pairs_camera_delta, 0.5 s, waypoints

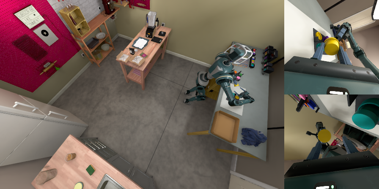R 1456 -69 1441, -16 -73 66, -54 63 56, 69. L 1461 -158 1475, 17 96 -24, -60 -10 -80, 45. Base. Camera 1476, -4 -42 -91

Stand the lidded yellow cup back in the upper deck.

R: position x=+0 y=-40 z=+6 rotation rx=+16.2 ry=-3.4 rz=+2.0 | L: position x=-15 y=-11 z=-4 rotation rx=-10.6 ry=+2.0 rz=-0.3 grip=-6 | base forward=+0 left=+0 turn_left=+0.0
